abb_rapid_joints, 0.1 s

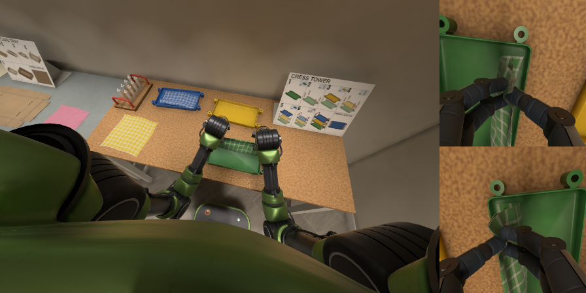R joints -23 -1 126 -17 -83 -160, 478 -94 100, 8 0 -100, -100 3 -8, 0, tips 0 -17 142, 12 -6 143, -12 -6 143. L joints -21 1 124 -15 -82 -161, 493 97 101, 8 0 -100, 100 2 8, 0, tips 0 0 143, 12 -14 143, -12 -10 147. Torso joints 638. Base. Camera 95 14 775, 45 10 -89, 22 -97 0
T_ROB_R: MoveAbsJ [-22.6,-1.0,125.7,-16.8,-82.9,-160.1], vmax, fine, tool0;
T_ROB_R: g_MoveTo 0.0;
T_ROB_R: Set_thumb [0.0,-16.6,141.9];
T_ROB_R: Set_index [11.5,-5.7,143.0];
T_ROB_R: Set_middle [-11.5,-6.0,143.2];
T_ROB_L: MoveAbsJ [-21.1,0.7,123.8,-15.5,-82.3,-161.3], vmax, fine, tool0;
T_ROB_L: g_MoveTo 0.0;
T_ROB_L: Set_thumb [0.0,0.3,143.0];
T_ROB_L: Set_index [11.5,-13.8,143.3];
T_ROB_L: Set_middle [-11.5,-10.0,146.7];
Set_torso [638.4];
Set_base [0.0,0.0,0.0];

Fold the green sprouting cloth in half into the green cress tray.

T_ROB_R: MoveAbsJ [-21.7,1.1,124.4,-15.7,-84.5,-161.1], vmax, fine, tool0;
T_ROB_R: Set_thumb [0.0,6.4,129.8];
T_ROB_R: Set_index [11.5,-23.2,131.7];
T_ROB_R: Set_middle [-11.5,-22.7,131.5];
T_ROB_L: MoveAbsJ [-20.5,2.9,122.2,-14.9,-83.9,-162.2], vmax, fine, tool0;
T_ROB_L: Set_thumb [0.0,-25.7,124.2];
T_ROB_L: Set_index [11.5,1.0,137.2];
T_ROB_L: Set_middle [-11.5,17.1,132.6];
Set_base [0.0,0.1,0.0];
